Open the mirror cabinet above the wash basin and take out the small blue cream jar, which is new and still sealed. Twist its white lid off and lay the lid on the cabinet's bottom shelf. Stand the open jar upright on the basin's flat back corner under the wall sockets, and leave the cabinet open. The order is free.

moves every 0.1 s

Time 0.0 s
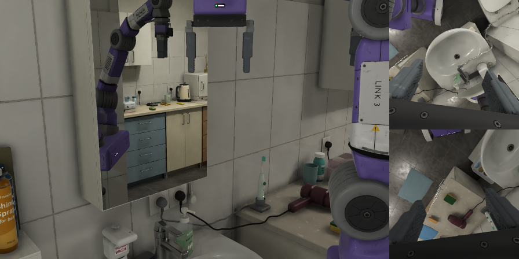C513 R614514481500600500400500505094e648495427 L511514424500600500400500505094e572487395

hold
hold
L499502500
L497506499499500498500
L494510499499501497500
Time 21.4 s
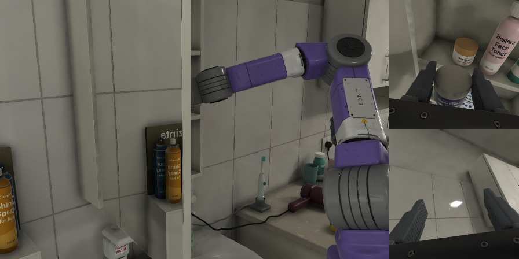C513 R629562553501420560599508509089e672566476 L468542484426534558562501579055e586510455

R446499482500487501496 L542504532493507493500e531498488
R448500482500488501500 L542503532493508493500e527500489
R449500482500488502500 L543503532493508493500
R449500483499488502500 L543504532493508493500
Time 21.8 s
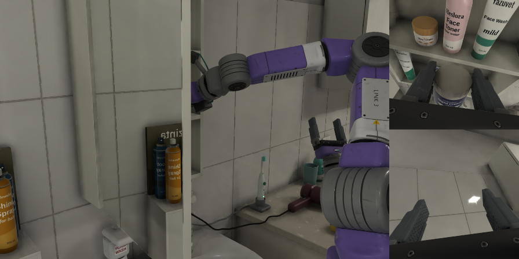C513 R606562546492420559596511527085e662567476 L487543498436547561570502571055e598509450

R448499483499488502496 L543505532493508493500
R448500482500488502500 L543504531493508493500
R449500482500488501500 L543504531493508493500
R449500482500488501500 L543504531493507493500e514511504
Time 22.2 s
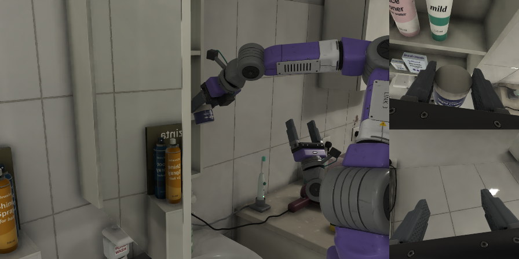C513 R583562538484420557589514543081e649569475 L505545511449560562578502563055e606512449

R449499482500488502496 L543503531493507493500e512511505
R449500482499488502500 L542503531493508493500e508509504
R449500482499488502500 L542504530493508493500
R450500482500488501500 L541504529494508493500
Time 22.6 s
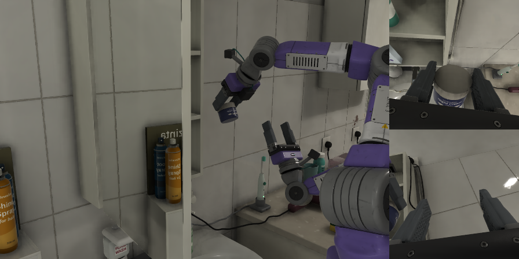C513 R561561530477419554579517559077e635573472 L524547525462571560584500554055e610516451

R454500483500489501497 L538502527494507494500
R464500487499491501500 L530502521495505495500
R474500491499494501500 L521502514497504496500
R487500495 L511500507
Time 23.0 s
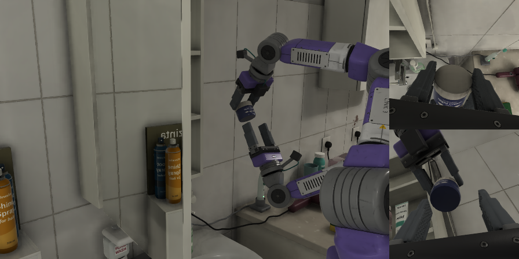C513 R545561525471419551571518568074e623576466 L537548534472578557588497547055e609517453

R496500498500499500500
hold
hold
R498494504 L500500500
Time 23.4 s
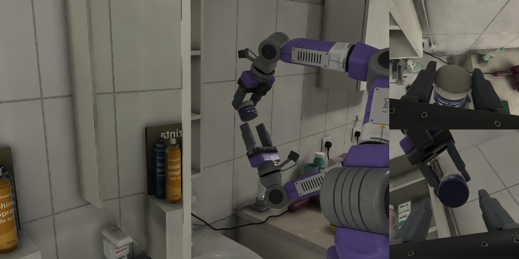C513 R544561524471419551570518569074e622577466 L538548535473578557589497546055e609517453

R495487507
R494483509
R494484509
R496485509
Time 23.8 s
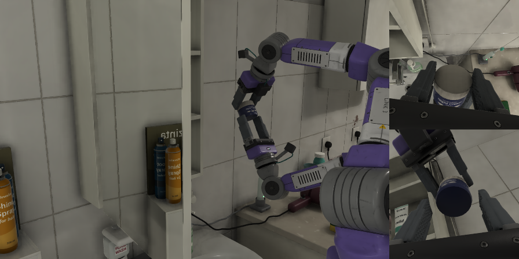C513 R542555528471419551570518569074e620575464 L538548534473578557589497546055e609517453

R496487507500500499500
R497492504
hold
hold
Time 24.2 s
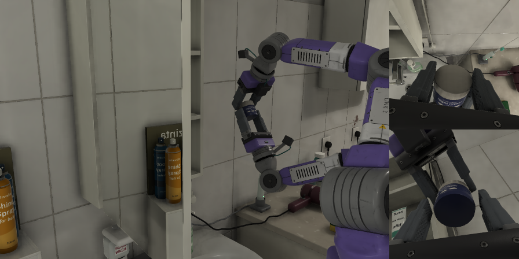C513 R541552530470419551570518569074e619574464 L538548534473578557589497546055e609517453

R501501500500500500460
R501500500500500500460
R500500500500500500460
hold
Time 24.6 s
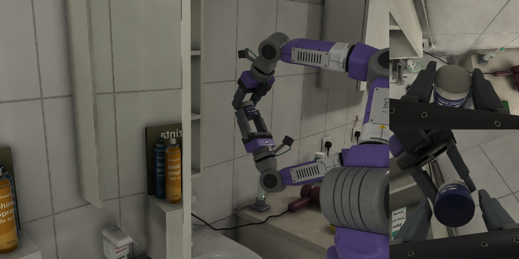C513 R541552530470419551570518569070e619574464 L538548535473578557589497546055e609517453

R500500500500500500460
R500500500500500500460
R500500500500500500490
R500500500500500500490
R500500500500500500490
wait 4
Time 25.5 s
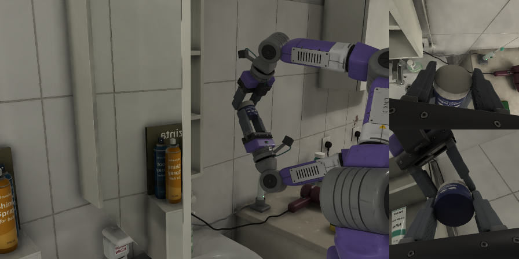C513 R541552530470419551570518569055e619574464 L538548535473578557589497546055e609517453

R500500500507518489500
R500500500513536478500
R500500500516544473500
R500500500516544472500
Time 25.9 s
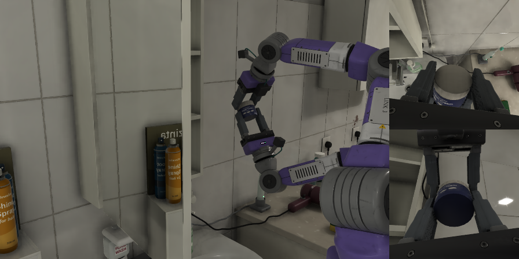C513 R541552530471419551595482526055e618573463 L538548535473577557589497546055e609517453

R500500500516544472500 L500499500
R500499500516544472500
R499500500516544473500
R499500500516544473500
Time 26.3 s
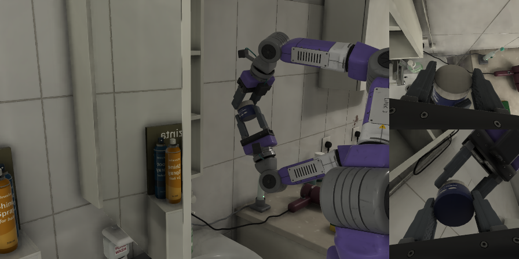C513 R541552530471419550574448459055e616571462 L538548535473577557589497546055e609517453

R500500500516544472500 L500500501
R500500500515544473500
R500500500516543473500
R500500500516544473500 L500499500
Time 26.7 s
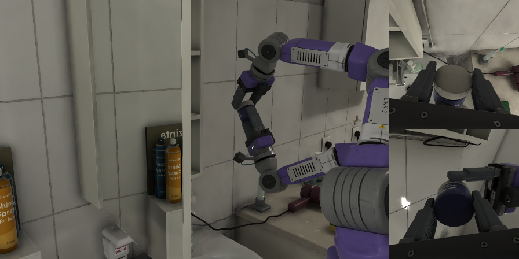C513 R541552530470419550508445417055e614569461 L538548535473578557589497546055e609517453

R500500499516544473500
R500500500516544473500 L500498500
R500500500516544473500
R500501500516544473500
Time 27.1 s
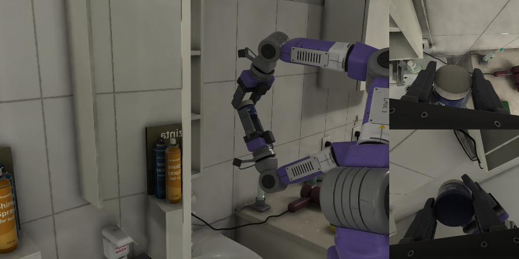C513 R541551530470419550437477426055e612567460 L538548535473577557589497546055e609517453

R500501500516544473500 L500499500
R500501500516544473500
R500501500516544473500 L500498500
R500501499516544473500
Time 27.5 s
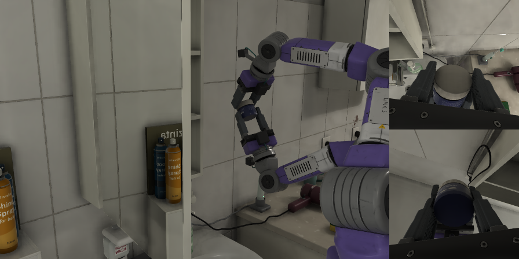C513 R541551530470419550405523480055e610566458 L538547535473577557589497546055e609517453

R500501499516544473500 L500498500
R500501499516544473500
R500501499516544473500
R500501499516544473500 L500498501
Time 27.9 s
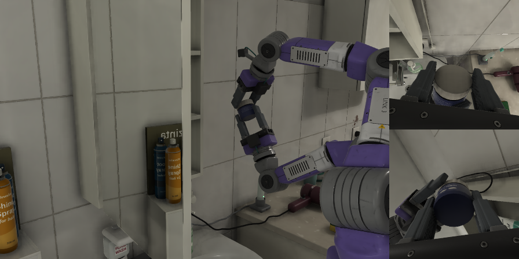C513 R541551530470419551431555547055e608564456 L538547535473578557589497546055e608517453

R500501499516544473500
R501501499515540475500
R500500500510525484500 L500500500
hold
